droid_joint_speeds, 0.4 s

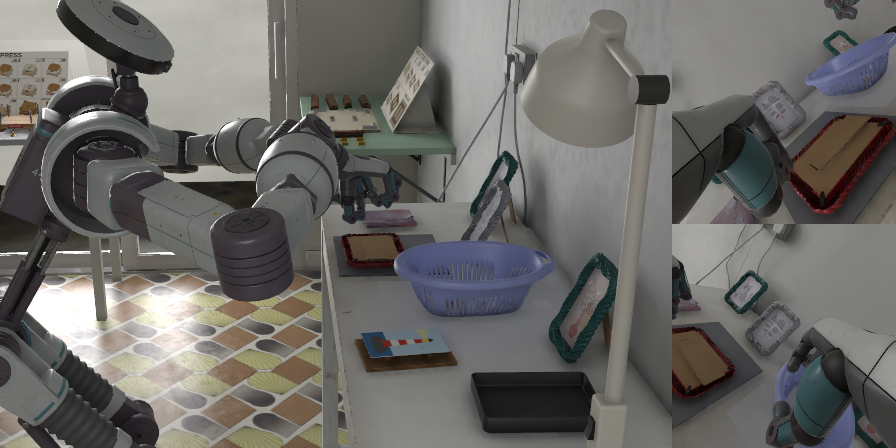R joints 116 71 -76 139 52 -69 62, 619 -194 179, 25 7 -97, 94 22 26, 29, tips 24 24 134, 24 92 135, 9 54 92. L joints 76 57 -50 129 44 -50 32, 679 99 83, 35 -25 -90, -72 55 -43, 0, tips 30 -54 100, 26 -59 153, 8 -55 93. Torso joints 406. Base. Camera 27 -1961 827, 26 90 -34, 96 -27 0

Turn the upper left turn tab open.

[0.00, 0.00, 0.00, 0.00, 0.00, 0.00, 0.00, 0.76, 0.000, 0.000, 0.000, 0.000, 0.000, 0.000, 0.000, 0.000, 0.000, -0.26, 0.06, 0.00, 0.14, -0.27, 0.07, 0.12, 1.00, 0.000, 0.000, 0.000, 0.000, 0.000, 0.000, 0.000, 0.000, 0.000, 0.000, 0.000, 0.000, 0.000]
